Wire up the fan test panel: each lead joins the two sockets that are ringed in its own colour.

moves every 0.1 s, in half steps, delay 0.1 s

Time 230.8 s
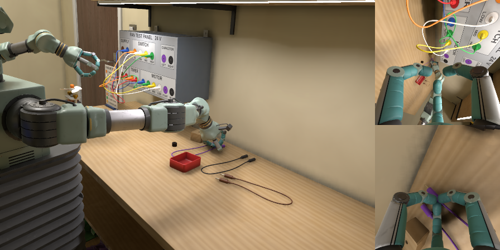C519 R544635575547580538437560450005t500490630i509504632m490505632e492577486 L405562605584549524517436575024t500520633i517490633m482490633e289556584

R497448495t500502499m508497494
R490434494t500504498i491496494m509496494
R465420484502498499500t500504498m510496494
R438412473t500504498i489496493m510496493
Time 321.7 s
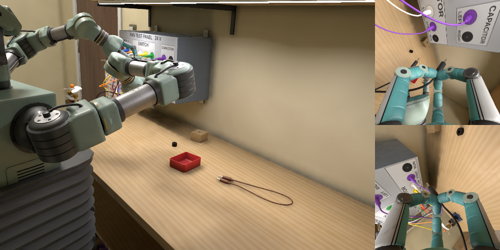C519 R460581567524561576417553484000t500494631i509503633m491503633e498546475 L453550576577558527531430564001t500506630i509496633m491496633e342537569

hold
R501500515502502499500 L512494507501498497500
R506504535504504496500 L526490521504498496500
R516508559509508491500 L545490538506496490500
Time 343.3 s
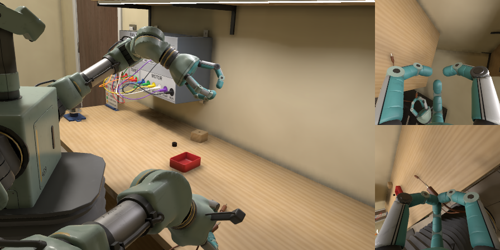C519 R519610389540570559450571450001t500494631i509504634m492504634e459562294 L526554467583553480556423531024t500520633i517490633m482490633e452535543

R520536513511530499500 L500582451515460513500
R517530512508524498500 L499578453514460515500
R512524510506516499500 L500576455513460518500e562472373
R506512508502510499500 L500574455513460518500
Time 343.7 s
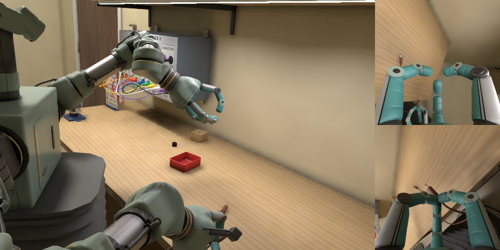C519 R523617391550566555443574464001t500494631i509504634m492504634e463566296 L526569459580560504554424536024t500520633i517490633m482490633e464528525

L501574457512460519500
R499498503 L501576457510460520500
L502578459506460521500
L504582458504460522500
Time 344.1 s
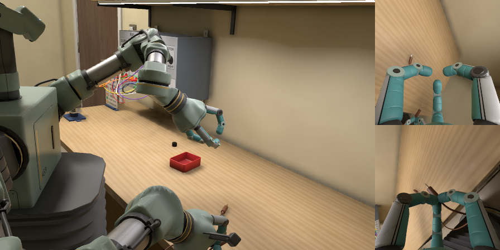C519 R524619391553566554441574467001t500494631i509504634m492504634e465567297 L527583452570567526553427544024t500520633i517490633m482490633e473526503

L504586458502460521500
L507592461501460520500
L507598465498462519500
L512608474497466517500
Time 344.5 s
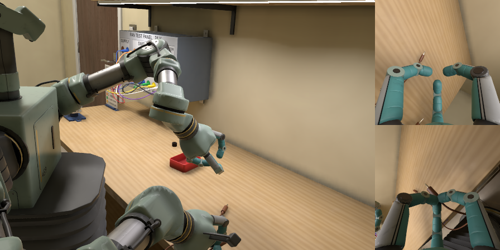C519 R524619391553566554441574467001t500494631i509504634m492504634e465567297 L527598445552574542550433555024t500520633i517490633m482490633e481534486

L514612484495470516500
L515602499496478511500
L514584511496488506500
L511558517499496503500
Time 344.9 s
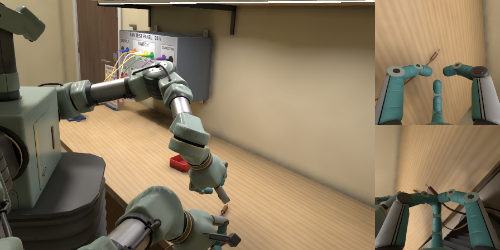C519 R524619391553566554441574467001t500494631i509504634m492504634e465567297 L529617441536579549545439565024t500520633i517490633m482490633e486548476

L508538516
L503520510
L500508504
hold
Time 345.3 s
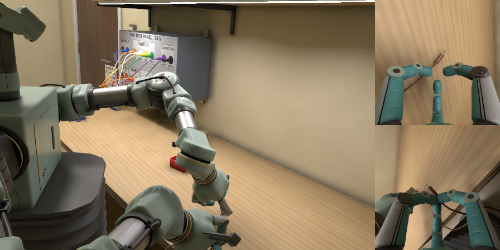C519 R524619391553566554441574467001t500494631i509504634m492504634e465567297 L531625443534580550545440566024t500520633i517490633m482490633e488554476

hold
L503510510500496500500
L510522520500492500500
L516534528500488500500
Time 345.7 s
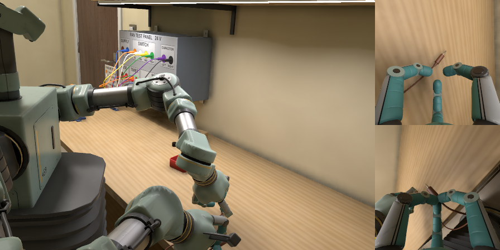C519 R524619391553566554441574467001t500494631i509504634m492504634e465567297 L532627444533580550544440566024t500520633i517490633m482490633e488555476

L518538531500486500500
L516536528500488500500
L512528523
L506520517
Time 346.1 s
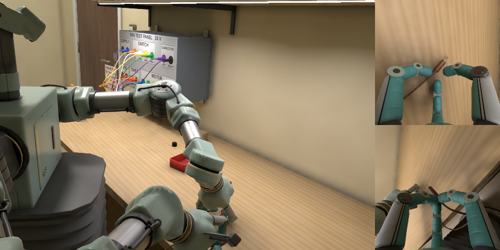C519 R524619391553566554441574467001t500494631i509504634m492504634e465567297 L535633449529580553539440569024t500520633i517490633m482490633e489560477

L504514512t500496500i496502500m504502500
L502508508t500495500i495503500m504503500
L500504504t500495500m504503500
Lt500496500i495503500m505502500
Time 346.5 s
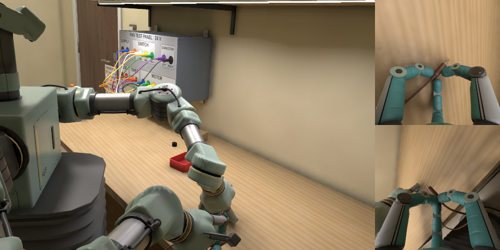C519 R524619391553566554441574467001t500494631i509504634m492504634e465567297 L536636450529580553539440570017t500516633i514492633m485492633e489563478

Lt500496500i495503500m505502500
Lt500496500i495503500m505502500
Lt500498500i495503499m505502500
Lt500497498i494503495m505502496
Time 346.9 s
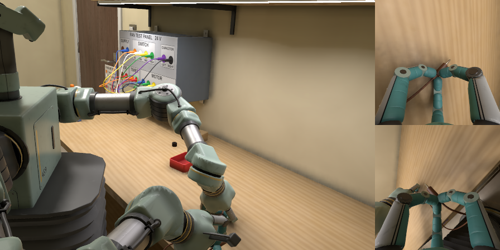C519 R524619391553566554441574467001t500494631i509504634m492504634e465567297 L536636450529580553539440570008t500512633i510495634m489494634e489563478

Lm505502495
L496494502
L496486502m505502496
L496476502i494502495m506503495
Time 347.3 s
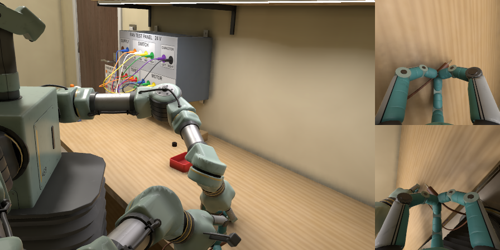C519 R524619391553566554441574467001t500494631i509504634m492504634e465567297 L536636451529580553539440570005t500511631i509496633m490495632e489563478

L498466501t500497499i493503495m507503496
L498448501t500497498i492503495
R498494501 L498430501t500497498m508503495
R498480501 L495406503t500496498i491504494m509504494
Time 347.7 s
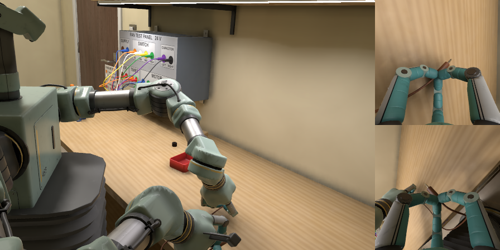C519 R524619391553566554441574467001t500494631i509504634m492504634e465567297 L536630451529580553539440570002t500508630i508497632m491496632e489560479

R498464501 L491386504499502498500i490504493
R497440504e498468501 L486378507500512491500t500496498i489505492m510504493
R496420506e496456500 L478384511499524485500t500495498i488505492m511505492
R496396515501504502500 L473400513501534479500i488506491m512505492
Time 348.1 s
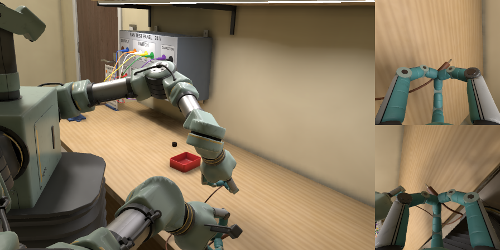C519 R524613391553566554441574467001t500494631i509504634m492504634e464565296 L535612451533579552540439568002t500508630i508497632m491496632e486547481

R496384529504510503500 L470414515498540479500t500494497i487506490m513506491
R496378546504518504500 L470426515497542477500t500493496i486507489m514507490
R496382560507526505500 L470434515493542477500
R494392574508532507500e557416570 L470444515490540476500
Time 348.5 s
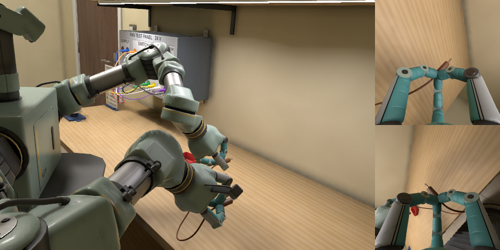C519 R524594396555566551438574473001t500494631i509504634m492504634e466556299 L531597453554574541546434559001t500507630i508497633m491496633e480535492

R494402583511536508500e560412586 L470446515488540477500i485507488m514507488
R493412590511538508500e559406602 L468450516488540479500
R494420592512538507500 L468450516484542481500
R493424595512538507500 L467452519482542482500
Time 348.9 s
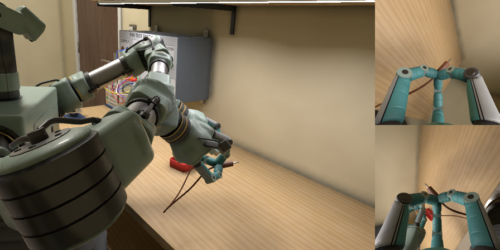C519 R524578409562566543431571491001t500494631i509504634m492504634e476541313 L526589455571568521551431552001t500507630i508497633m491496633e475531507

R494428597512538507500 L467452519480542483500
R493428599512538507500 L465454520479542486500
R494428601512538505500 L465452520479542488500
R494424601513538505500 L464452522478540491500
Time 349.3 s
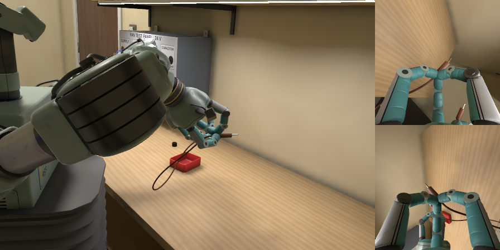C519 R524566425567566533428568512001t500494631i509504634m492504634e483527333 L521581457579562495556432546001t500507630i508497633m491496633e467534526

R492426602513536503500e496430636 L461450521476540492500
R494428597511530504500 L458446523475540495500
R494434588508522503500 L457444521476538496500
R496448569507516501500 L461446520480532496500
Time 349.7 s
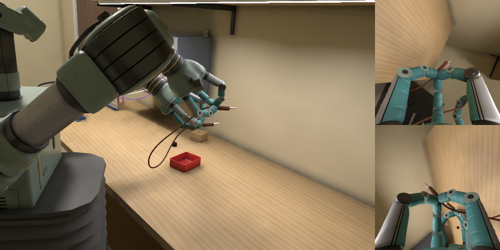C519 R523554442572566524430565531001t500494631i509504634m492504634e483515356 L515572460577556468564435541001t500507630i508497633m491496633e455543544

R497462548 L467454514486524498500
R498478523 L479470506
R499488507502502499500
L496494496500502500500
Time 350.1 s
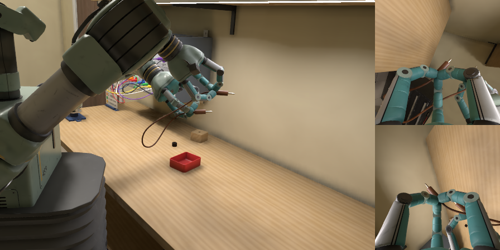C519 R523548451573565521432564536001t500494631i509504634m492504634e481510367 L510566463572552454569438538001t500507630i508497633m491496633e446548554

hold
hold
R497496499
hold
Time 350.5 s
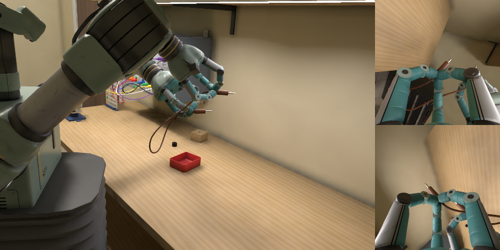C519 R523548451573565521432564536001t500494631i509504634m492504634e481510368 L510565462572552454569438537001t500507630i508497633m491496633e445548554

hold
L499498494
R498498496
L499498494
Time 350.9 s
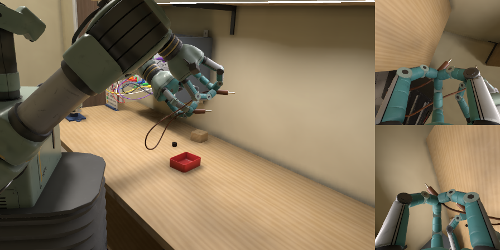C519 R523548451573565521432564536001t500494631i509504634m492504634e481510368 L510565462572552454569438537001t500507630i508497633m491496633e445548554

hold
hold
hold
hold
B499502502
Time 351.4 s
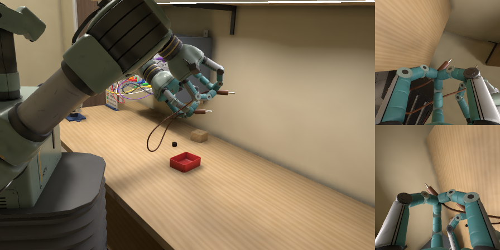C519 R523548451573565521432564536001t500494631i509504634m492504634e481510368 L510565462572552454569438538001t500507630i508497633m491496633e446548554

B496510508
B490523518
B484536529
R487494515497500499500 B479547538
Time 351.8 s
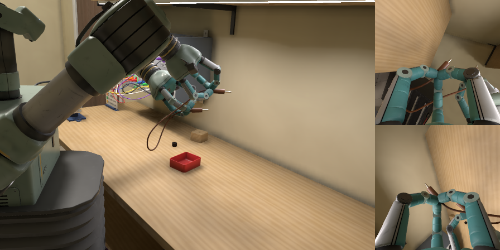C519 R520548458572565524431563535001t500494631i509504634m492504634e480510374 L506566469573553457568438539001t500507630i508497633m491496633e440548559

B476554544
B474558547
B474557546
B477552543
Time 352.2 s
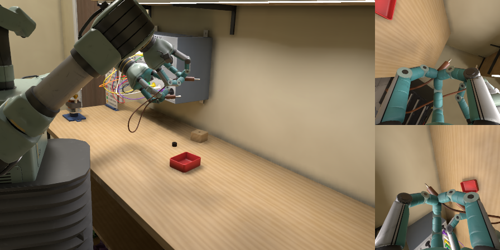C519 R499548497569565532427564525001t500494631i509504634m492504634e472510404 L484565505578552466562438548001t500507630i508497633m491496633e411548582

B481543536
B485532527
R506500490 B491520516
B496510508
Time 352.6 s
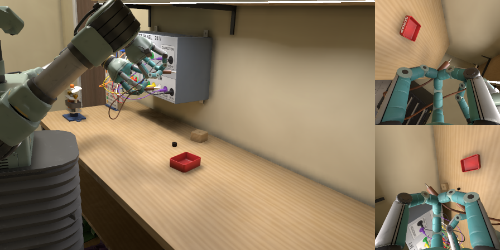C519 R482548521565565538425564518001t500494631i509504634m492504634e463510428 L466565529581552473557438554001t500507630i508497633m491496633e384548600

B499510508
B498520516
B495535526
B492547534
